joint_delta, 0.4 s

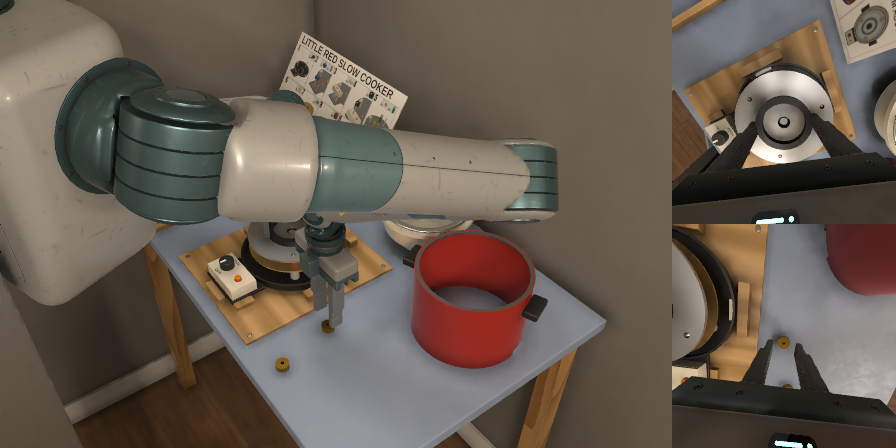R joints 69 33 -118 116 -127 65 -64, 411 -148 51, 0 0 -100, -33 -94 0, 40. L joints 43 16 -66 96 45 -100 121, 528 28 98, 0 0 -100, 81 -58 0, 98. Torso joints 885. Base. Camera -251 -665 961, 62 46 -64, 58 -81 -2

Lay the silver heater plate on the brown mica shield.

L495499497489494511493490 B500500500
